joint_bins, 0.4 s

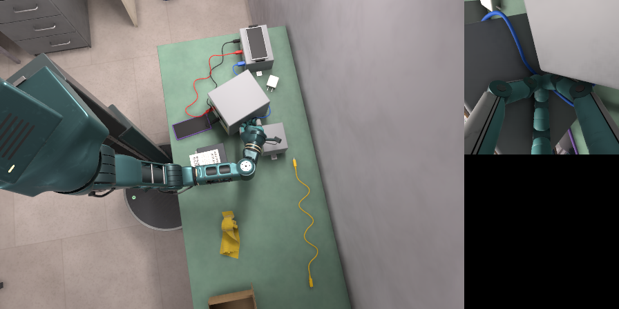R joints -55 14 77 77 -65 124, 168 464 74, -57 42 -71, 6 -84 -55, 0, tips 0 -6 152, 5 3 152, -5 3 152. Torso joints 717. Base. Camera 386 169 1253, -14 13 -98, 68 74 0

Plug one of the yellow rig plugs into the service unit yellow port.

116 128 128 124 139 133 113 128 128 128 128 128 128 128 128 128 128 128 128 128
